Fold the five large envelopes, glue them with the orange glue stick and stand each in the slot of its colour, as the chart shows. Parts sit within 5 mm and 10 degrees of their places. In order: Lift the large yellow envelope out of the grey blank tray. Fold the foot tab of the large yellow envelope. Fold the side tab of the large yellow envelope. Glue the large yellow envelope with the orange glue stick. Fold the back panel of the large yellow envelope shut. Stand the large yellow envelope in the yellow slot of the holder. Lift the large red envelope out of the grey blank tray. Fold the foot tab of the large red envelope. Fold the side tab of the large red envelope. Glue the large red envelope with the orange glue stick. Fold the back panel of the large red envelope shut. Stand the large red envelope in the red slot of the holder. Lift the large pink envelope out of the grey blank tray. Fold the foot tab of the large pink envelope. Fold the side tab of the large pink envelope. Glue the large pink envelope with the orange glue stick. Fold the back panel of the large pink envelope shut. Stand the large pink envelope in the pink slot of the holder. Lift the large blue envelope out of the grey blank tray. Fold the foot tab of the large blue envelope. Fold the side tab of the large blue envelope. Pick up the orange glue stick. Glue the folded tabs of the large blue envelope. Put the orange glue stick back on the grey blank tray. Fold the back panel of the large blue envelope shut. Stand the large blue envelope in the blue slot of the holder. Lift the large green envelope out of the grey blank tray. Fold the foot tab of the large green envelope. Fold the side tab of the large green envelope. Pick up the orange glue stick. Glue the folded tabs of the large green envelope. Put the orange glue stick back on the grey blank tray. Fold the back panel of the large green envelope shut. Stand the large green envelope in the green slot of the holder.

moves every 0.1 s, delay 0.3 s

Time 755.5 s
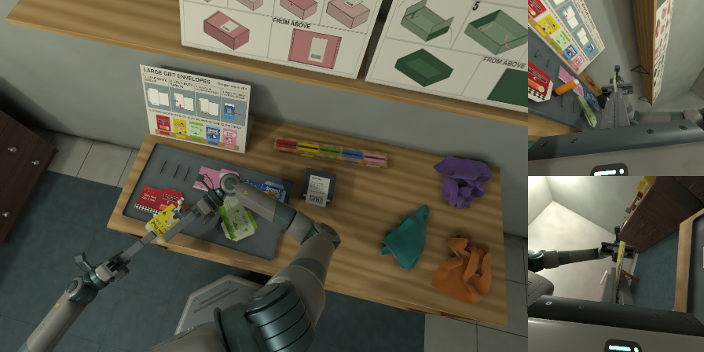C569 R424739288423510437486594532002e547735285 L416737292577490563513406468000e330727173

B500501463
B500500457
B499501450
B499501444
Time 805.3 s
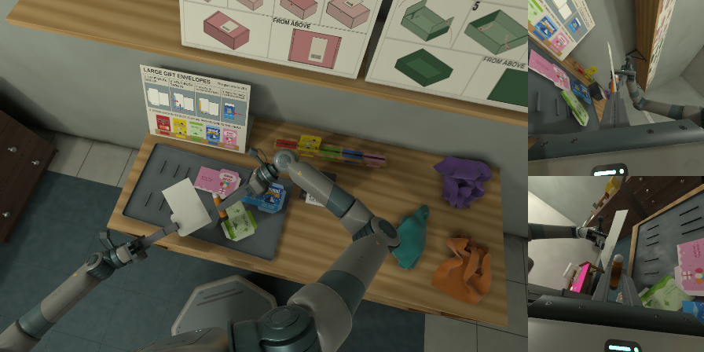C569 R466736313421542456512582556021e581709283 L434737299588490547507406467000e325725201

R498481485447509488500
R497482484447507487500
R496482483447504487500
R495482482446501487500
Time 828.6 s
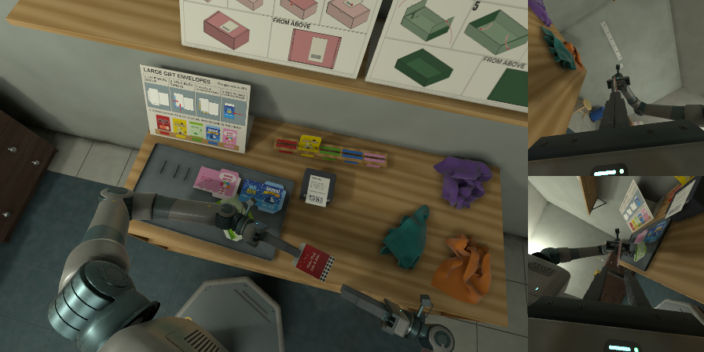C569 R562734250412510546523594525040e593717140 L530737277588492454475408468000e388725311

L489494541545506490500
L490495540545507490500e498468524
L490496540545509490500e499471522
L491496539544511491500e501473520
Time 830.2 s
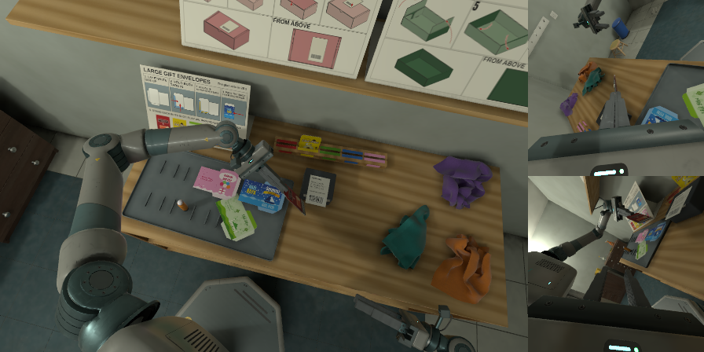C569 R568729244411511545524594525040e597711135 L520734329567557453426557464000e391691338

L498505538534532500500
L498505538533533501500
L499506537531534502500
L500506537530536503500
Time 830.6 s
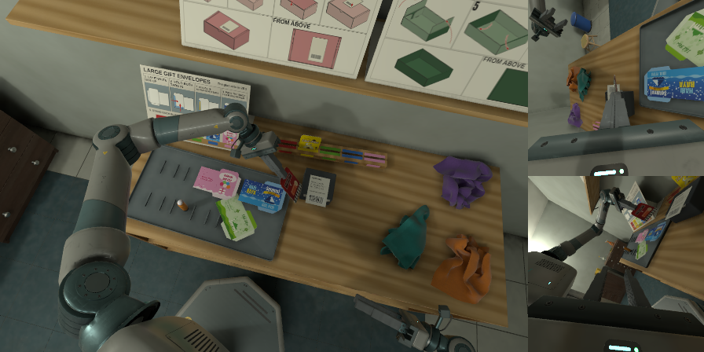C569 R568729244411511545524594525040e597711135 L519736342555574460425564515000e400687343

L500507537528537505500
L501507537527538507500
L501508537525538508500
L502508536523539509500
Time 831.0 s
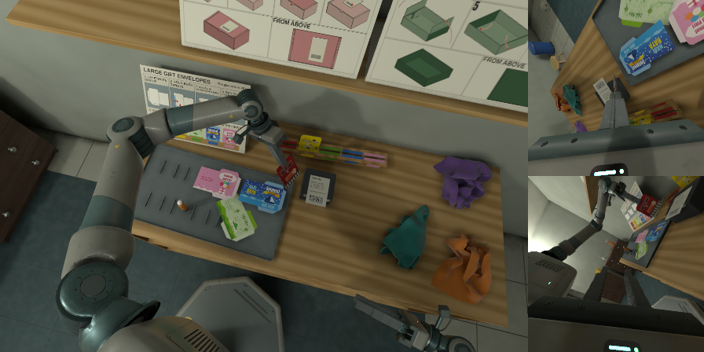C569 R568729244411511545524594525040e597711135 L519738354539587470439549563000e410683347

L502508536522540511500
L503508536520539512500
L504509536518537513500
L505511537514530511500
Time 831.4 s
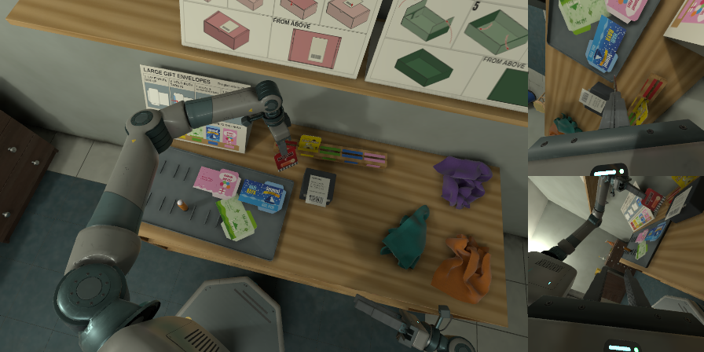C569 R568729244411511545524594525040e597711135 L520741366520596482471523593000e424678349

L505512538510523508500
L505514540506514505500
L505514539
L503511530
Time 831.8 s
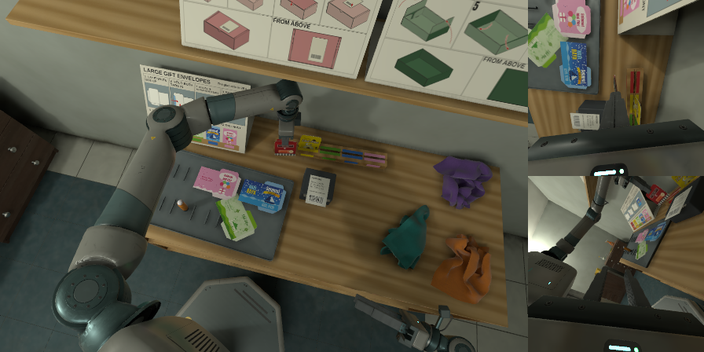C569 R568729244411511545524594525040e597711135 L522745378503600496508504600000e439673349

hold
hold
hold
hold
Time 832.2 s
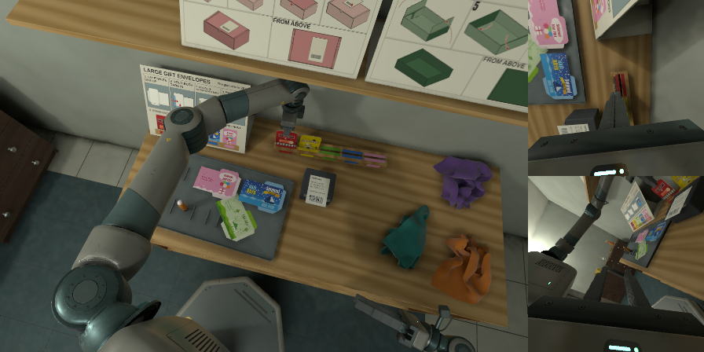C569 R568729244411511545524594525040e596710135 L524749390499600499517501598000e450673348

hold
L500500500
L502500501501500502500
L504501502501500503500
L504501502501500504500
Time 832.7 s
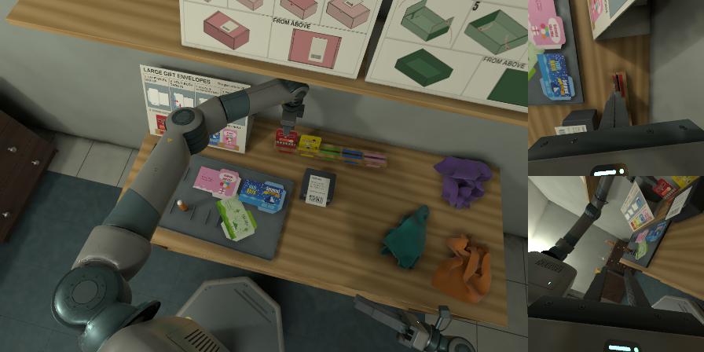C569 R568729244411511545524594525040e596710135 L524749391500600500517500599000e451673347

L504502503501499504500
L504502503502499505500
L504501503502500505500
L504501502502500504500
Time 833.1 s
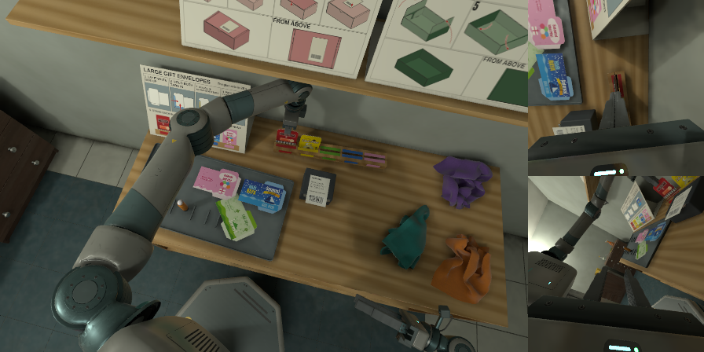C569 R568729244411511545524594525040e596710135 L525750392497600500517500599000e455672346

L502502502501500503500
L500504501
L499506500
L499507499
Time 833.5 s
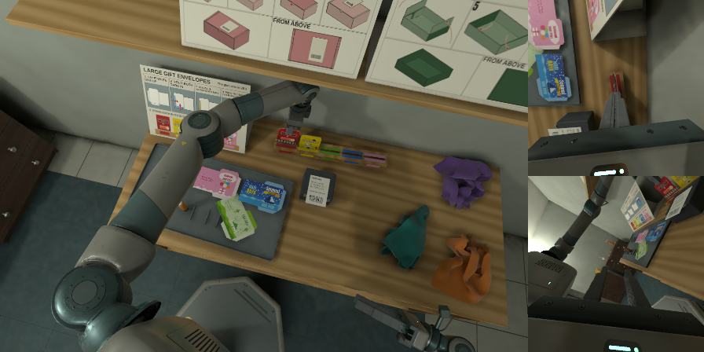C569 R568729244411511545524594525040e597710135 L527751393491600502517500599000e462672344

L498507499
L498499499
hold
hold
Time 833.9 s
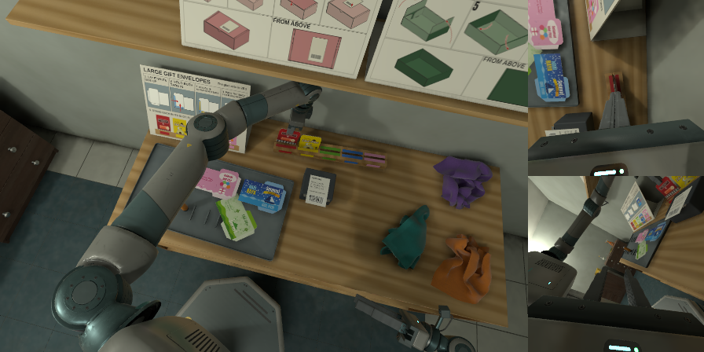C569 R568729244411511545524594525040e596710135 L527752393490599502516500599000e465672343

hold
hold
hold
hold
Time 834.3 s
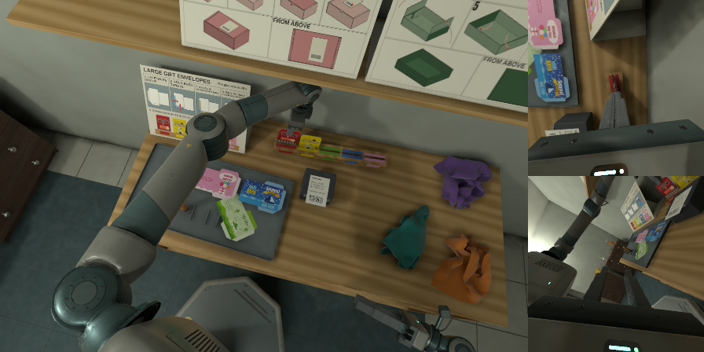C569 R568729244411511545524594525040e596711135 L527752393490599502516499599000e465672343

L497502499
L497504499
L496506499
L498499499
hold
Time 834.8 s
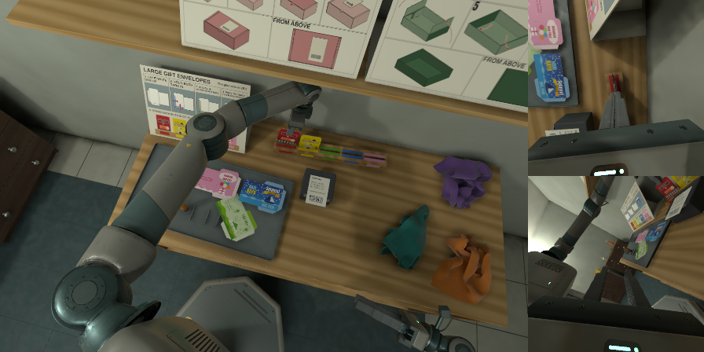C569 R568729244411511545524594525040e596710135 L527752393490599502517499599000e464672343

L499499500
hold
hold
hold
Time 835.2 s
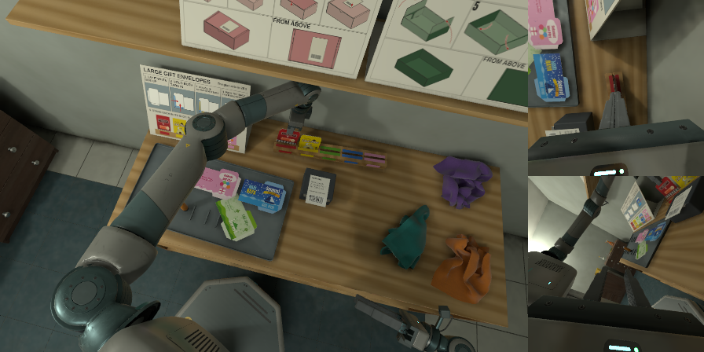C569 R568729244411511545524594525040e596711135 L527752393490600502516499599000e464672343

hold
L497501499
L497504499
L496506499
L498499499500500500500
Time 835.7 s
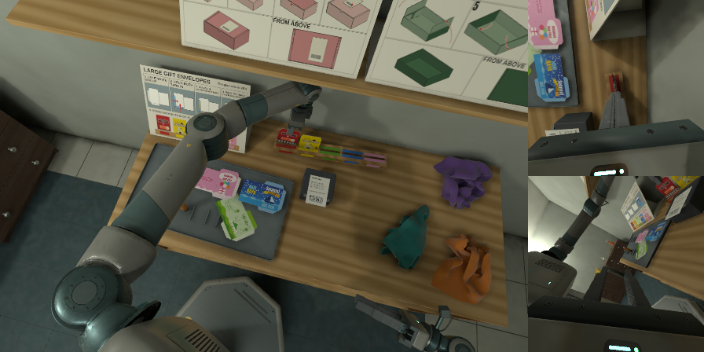C569 R568729244411511545524594525040e596710135 L527752393490599502516499599000e464672343

hold
hold
hold
hold
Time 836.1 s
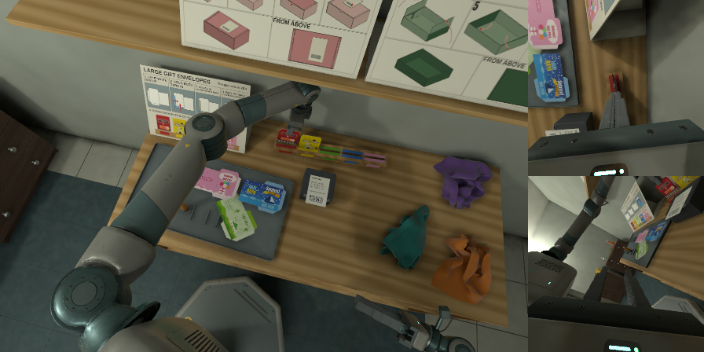C569 R568729244411511545524594525040e596710135 L527752393491600502517499599000e464672343

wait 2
L498501500
L497503500
L497505499
L495507499
L499499500
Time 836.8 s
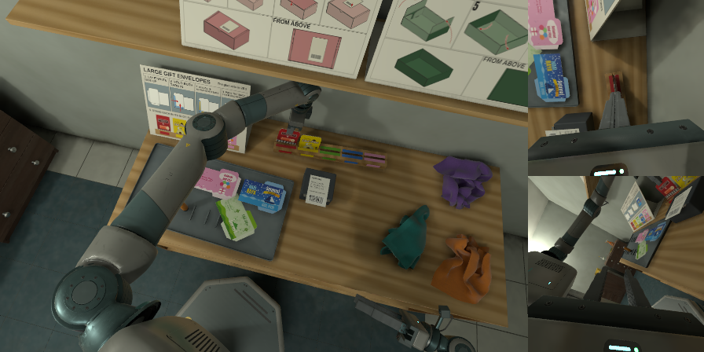C569 R568729244411511545524594525040e596710135 L527752393490600502517499599000e464672343

L499499500
hold
hold
hold
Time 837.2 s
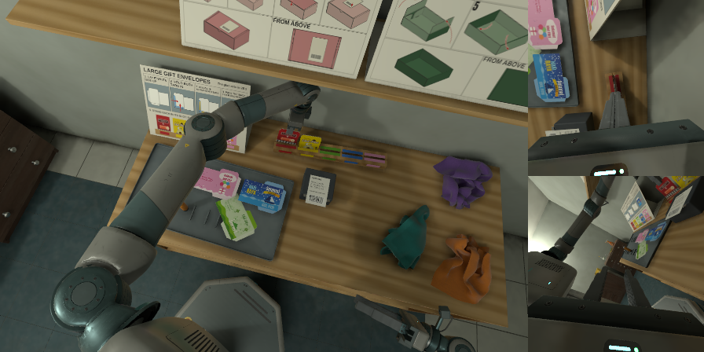C569 R568729244411510545524594525040e596710135 L527752393491600502517499599000e463672343

hold
L498501499
L497503499
L496505499
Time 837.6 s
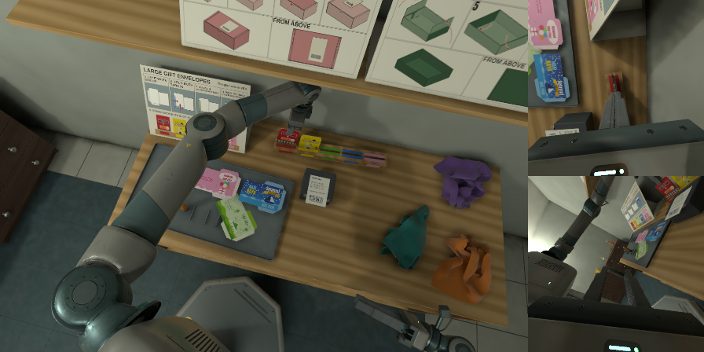C569 R568729244411511545524594525040e597711135 L527752393490600502517500599000e464672343

L495507499
L499499500
L499499500
hold
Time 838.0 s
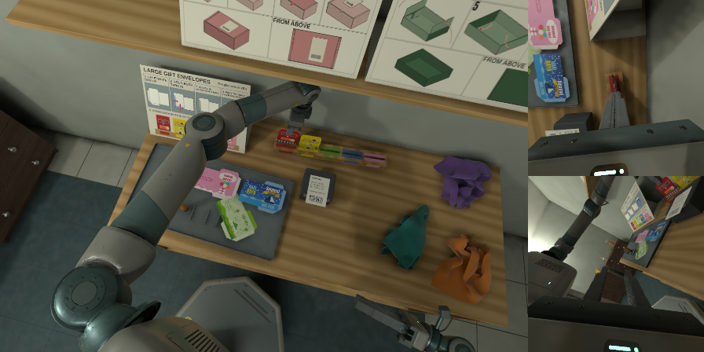C569 R568728244411511545524594525040e596710135 L527752393491600502517499599000e464672343

L499499499
hold
hold
L498500499
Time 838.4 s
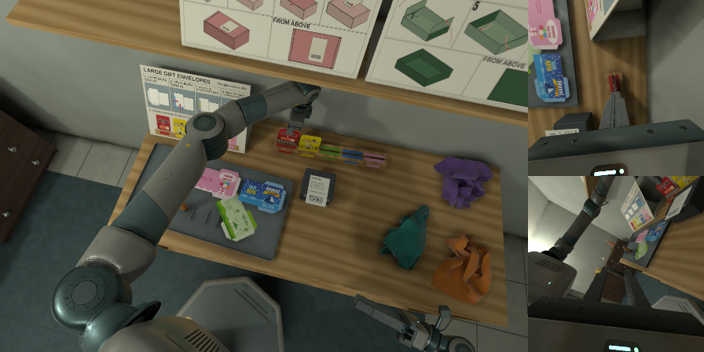C569 R568729244411510545524594525040e597711135 L527752393490600502517500599000e464672343

L497503499
L496505499
L495507499
L499499499
hold
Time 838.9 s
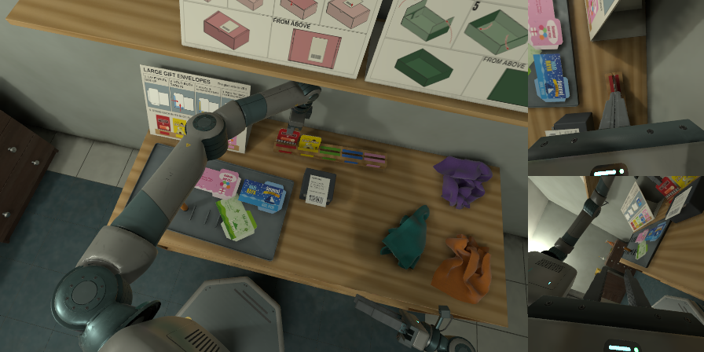C569 R568729244411511545524594525040e596710135 L527752393490600502517499599000e464672343

hold
L499499499
hold
hold
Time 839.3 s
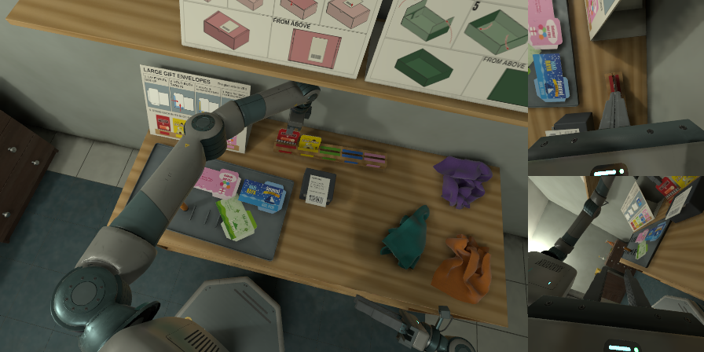C569 R568729244411511545524594525040e596711135 L527752393491600502517499599000e464672343

L498500499
L497502499
L496505499
L495507499
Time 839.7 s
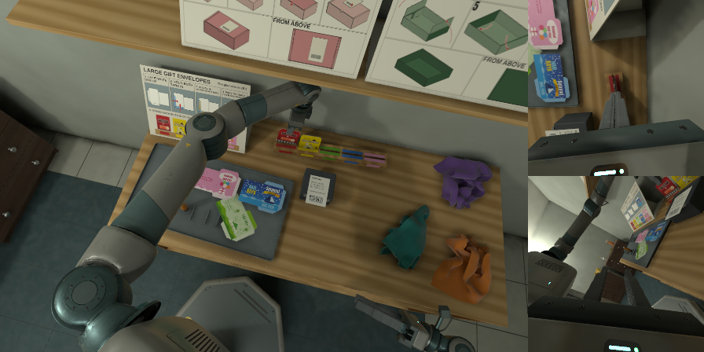C569 R568729244411511545524594525040e596710135 L527752393490600502517499599000e464672343

L498499499500500500500
hold
hold
hold
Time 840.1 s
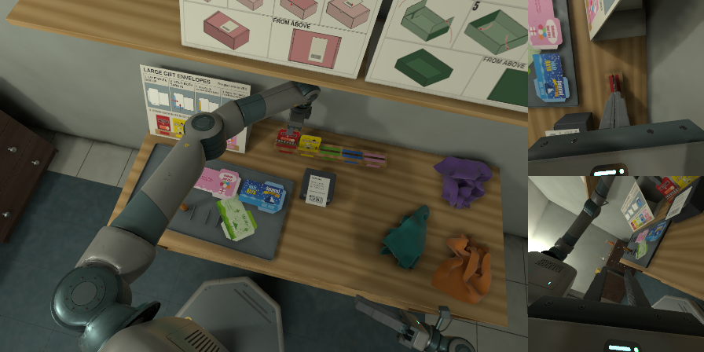C569 R568728244411510545524594525040e596710135 L527752393491600502517499599000e463672343

L499499499
hold
hold
L498497498
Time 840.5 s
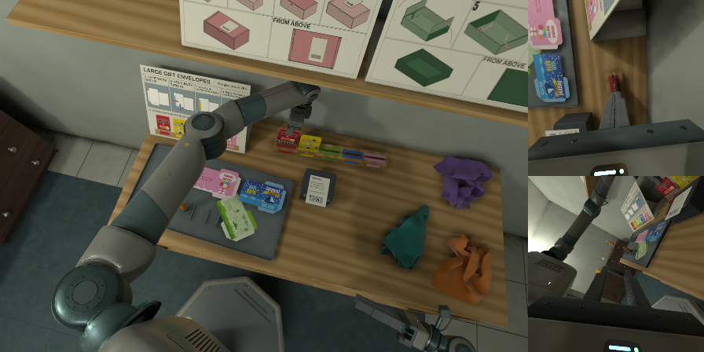C569 R568729244411511545524594525040e596711135 L527752393491600502517499599000e463672343

L498495496500500501500
L498496496
L498499496
L498503498
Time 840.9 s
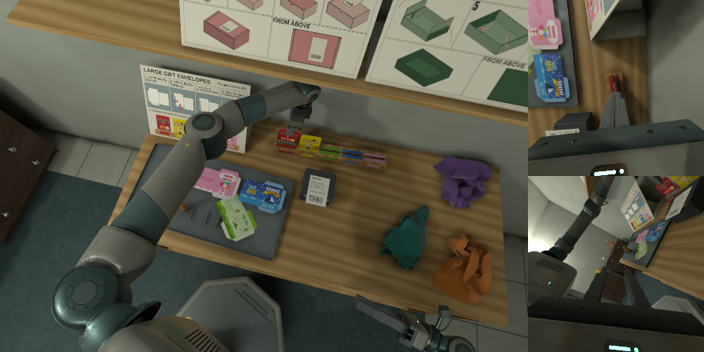C569 R568729244411511545524594525040e596710135 L527752393490600502517499599000e463672343

L498506499
L499507499
L499506499
L501503498
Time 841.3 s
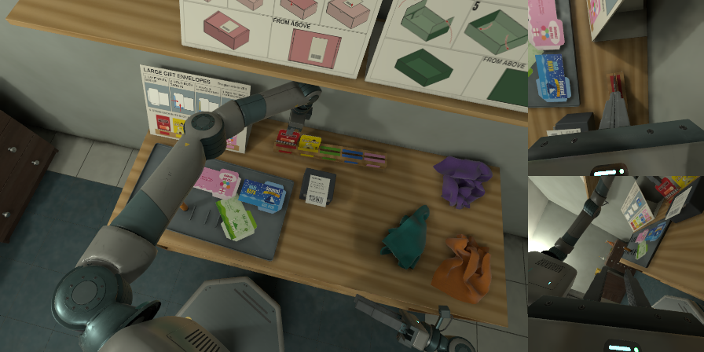C569 R568729244411511545524594525040e596710135 L527752392490599502517499599000e463672344

L503501498
L503501498499500499500
L500501499499500497500
L496502500499500496500
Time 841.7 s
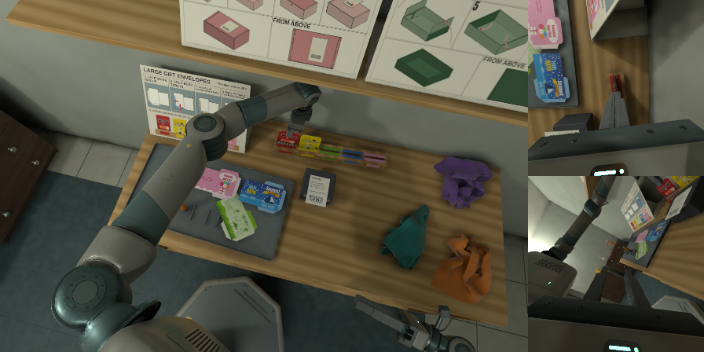C569 R568729244411511545524594525040e596710135 L527754392490599502517499599000e464673343

L494503500499500495500
L493503500499500494500
L493503500499500494500
L493502501499500495500
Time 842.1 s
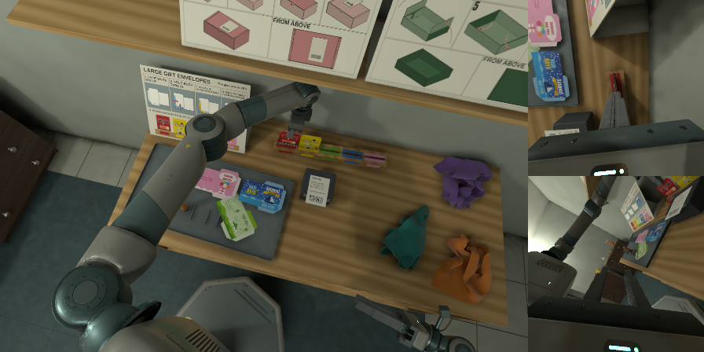C569 R568729244411510545524594525040e596710135 L527755392492600501517500599000e463673343

L495502502498500496500
L497502504498500498500
L499503504497500499500
L500504502497500500500
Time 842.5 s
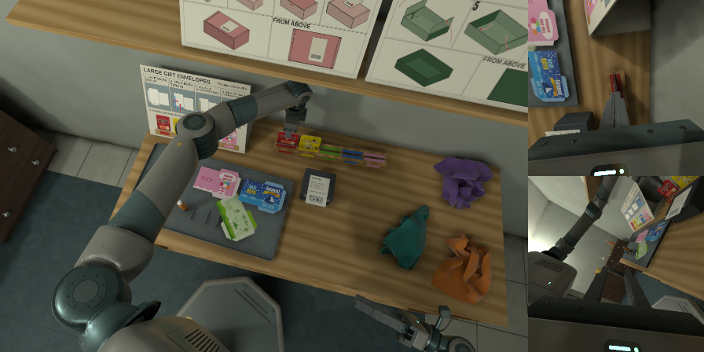C569 R568729244411511545524594525040e596710135 L526756392498600500517500599000e457675345

L499505501
L498506500
L498506500
L498506500
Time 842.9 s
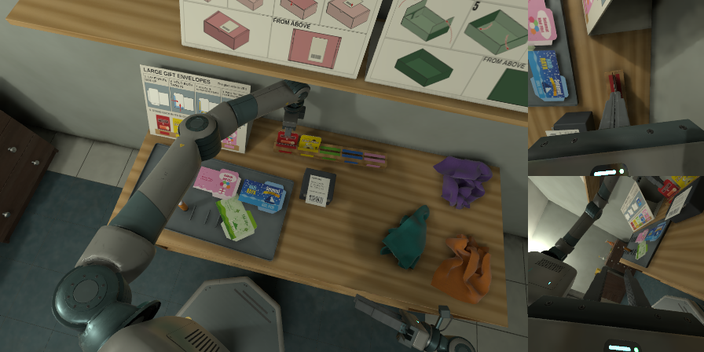C569 R568729244411511545524594525040e596710135 L526757394499600497517503599000e459675344

hold
hold
L498499499
hold
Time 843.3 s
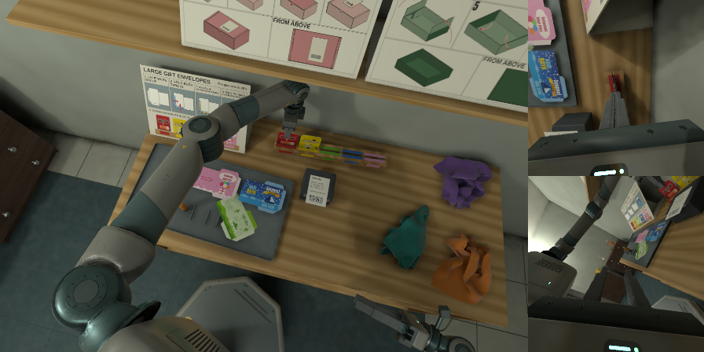C569 R568728244411511545524594525040e596710135 L526759394499600496517504599000e461676343

L498499500
hold
hold
hold
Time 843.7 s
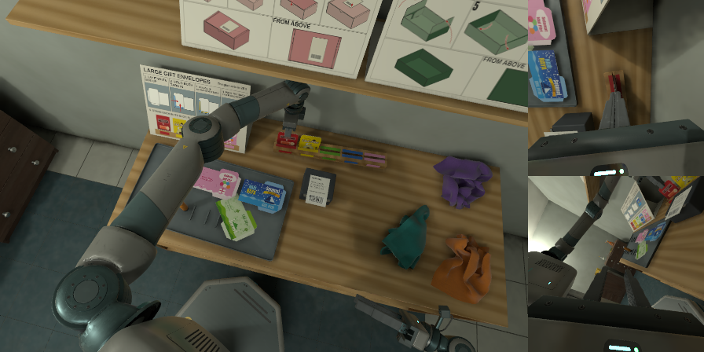C569 R568729244411510545524594525040e596711135 L526759394499600496517504599000e461676343

L498499499500500500524
hold
hold
L499499499
L499492499
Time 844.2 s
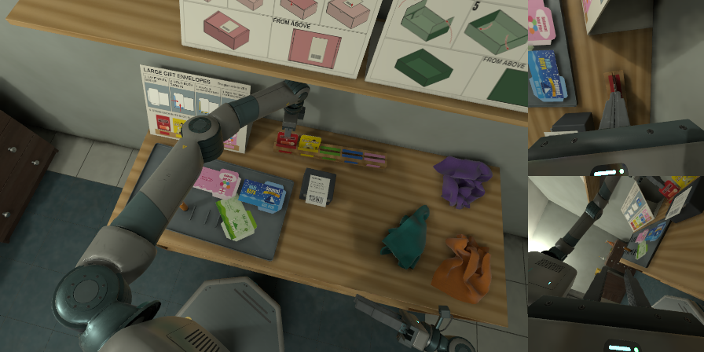C569 R568729244411511545524594525040e596710135 L526759394499600496516504599004e461676343

L499479498500498500500
L498470495499492499500
L498470489497481497500
L497477483495470496500
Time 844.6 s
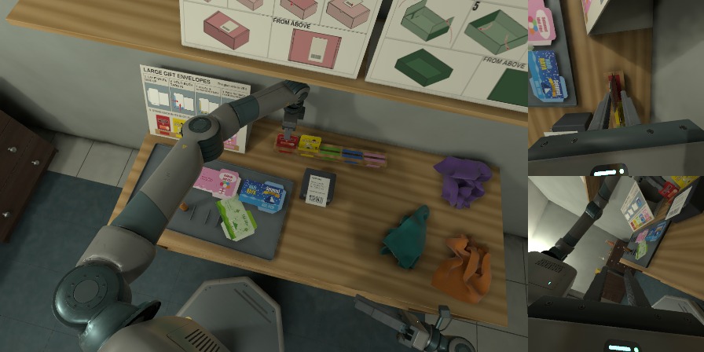C569 R568729244411511545524594525040e596710135 L526759394499600496516504599024e460676343

L497484478492461495500
L497488476491456494500
L496489474489454494500
L496489474487453495500
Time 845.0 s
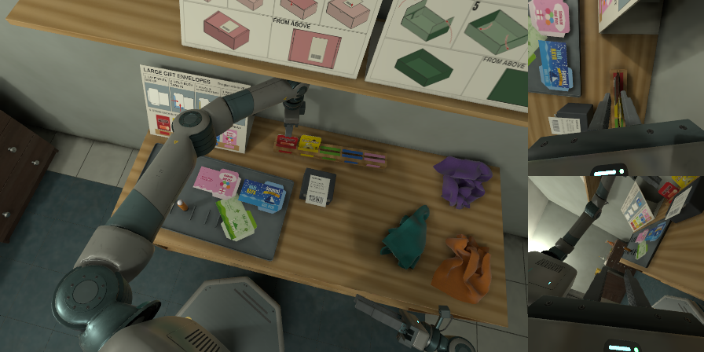C569 R568729244411510545524594525040e596710135 L525750391502600494499506600024e454673346

L495489473485454496500
L495488473483454497500
L493489473481455498500
L493488474480455498500
